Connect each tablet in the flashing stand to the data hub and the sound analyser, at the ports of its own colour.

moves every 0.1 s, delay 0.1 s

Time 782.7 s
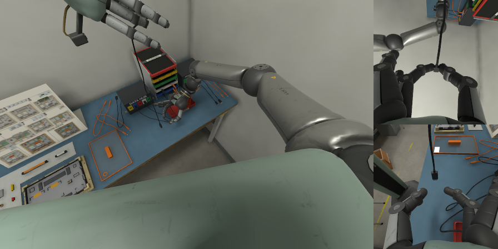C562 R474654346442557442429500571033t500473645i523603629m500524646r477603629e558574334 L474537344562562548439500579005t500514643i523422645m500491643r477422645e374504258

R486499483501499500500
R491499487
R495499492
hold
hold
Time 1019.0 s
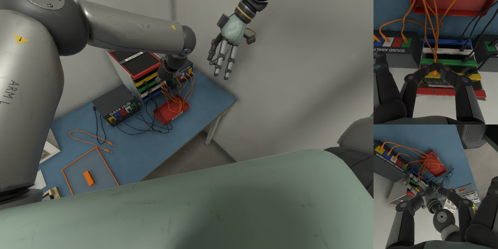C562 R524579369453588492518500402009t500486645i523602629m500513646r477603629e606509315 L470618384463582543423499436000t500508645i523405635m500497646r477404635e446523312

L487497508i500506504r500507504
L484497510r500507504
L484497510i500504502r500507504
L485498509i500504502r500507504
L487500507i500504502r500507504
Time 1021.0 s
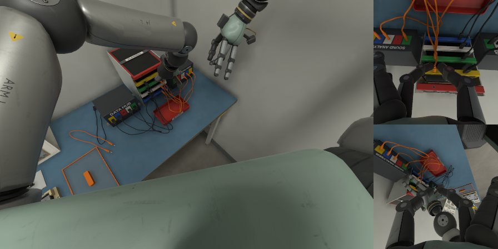C562 R524580369454588491518500402009t500486645i523602629m500513646r477603629e607509314 L471614383463582544423499436008t500513645i523401632m500488647r477402633e447522311

L506469492m500501500
L508466490500499501500e509479492
L509466487500499501500e514473488
L512466481e516467484
L513468477e516466481
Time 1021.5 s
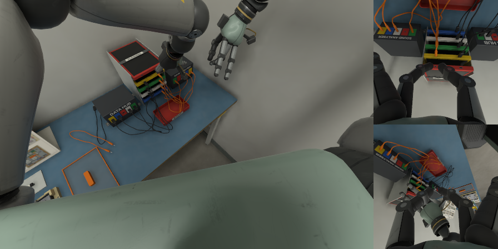C562 R525580369453588491518500402009t500486645i523602629m500513646r477603629e607509314 L475598378461581544424499435008t500514645i523397629m500488647r477397629e450510307

L511473476500499500500e514471482
L510478478e509480486
L507485483e506488490
L504491489500500500500e506492493
L501495494e504496496
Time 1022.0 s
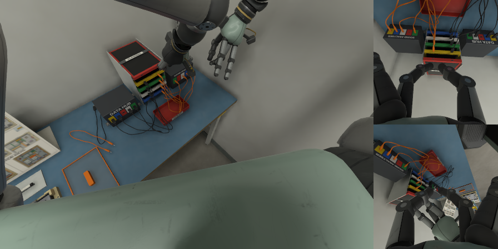C562 R524579369453588491518500402009t500486645i523602629m500513646r477603629e607509315 L481586368461581544425499434008t500514645i523397629m500488647r477397629e455495299

hold
hold
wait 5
Lt500504501m500497501
Lt500518505m500482504
Lt500537506m500460505
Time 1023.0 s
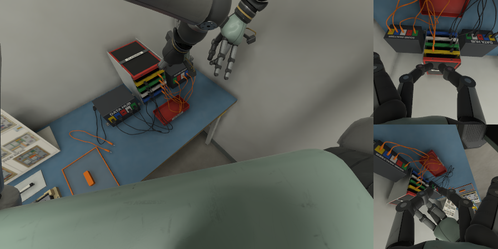C562 R524579369453588491518500402009t500486645i523602629m500513646r477603629e607509315 L481585367461581544425499434011t500515645i523397629m500486647r477397629e456494297

Lt500552501m500447500
Lt500548496m500454496
Lm500472494
Lt500518495
hold
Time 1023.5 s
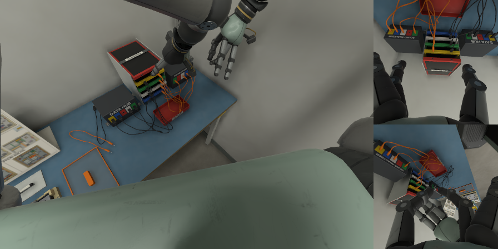C562 R524579369453588491518500402009t500486645i523602629m500513646r477603629e607509315 L481585367461581544425499434124t500570647i523397629m500429648r477397629e456494297

hold
Rt500496500m500504500 L492502495500499499500t500499499m500503500
Rt500493500m500507500 L483505492499498497500t500494499m500507500
Rt500490500m500510500 L473507490499498496500t500491499m500509500
Rt500490500m500510500 L465510487499497495500t500490499m500510499
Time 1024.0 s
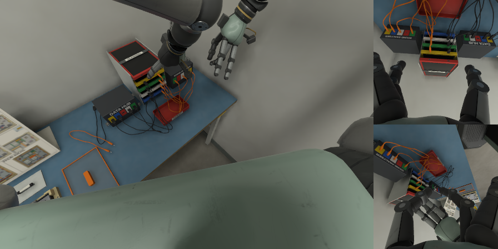C562 R524579369453588491518500402017t500482645i523602629m500517646r477603629e607509315 L476587365462582542426500433121t500570646i523397629m500432647r477397629e452494298

L458513484498496494500t500491499m500510499e456499500
L452515481497495493500t500492500m500511500e450500497
L450515480497495493500t500493500m500511500e446503494
L449516480497494493500t500494500m500511500e445506491
L449516481497494493500t500493500m500512498e447508487
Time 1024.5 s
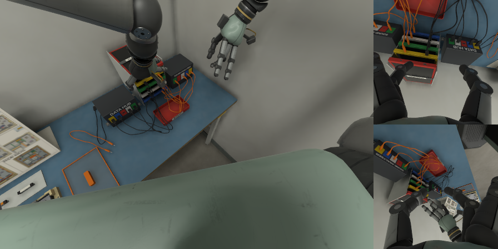C562 R525580369453588491518500402033t500474645i523602629m500525646r477603629e607509315 L453595356469588536432506427093t500558645i523397629m500448647r477397629e426493296

L449516481497494493500t500493500m500512494e447511484
L449516480497494494500t500492500m500512489e448513481
L448516480497494494500t500491500m500511486e446520478
L448516480497495494500t500491497m500510490e444529475
L448516480497494494500t500491493m500510494e444536472
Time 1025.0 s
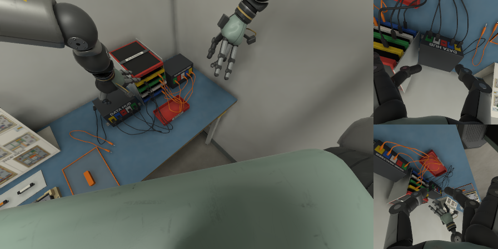C562 R525580369453588491518500402034t500474645i523602629m500525646r477603629e607509315 L425604345477593528442510419064t500549645i523397629m500467634r477397629e396500285

L448516480496494494500t500491490m500510498
L448517481496494494500t500491487m500510499
L449517481496494494500t500490489m500510500e465531465
L450516480496494494500t500490493m500505500
L449516480496494495500t500492497m500505500
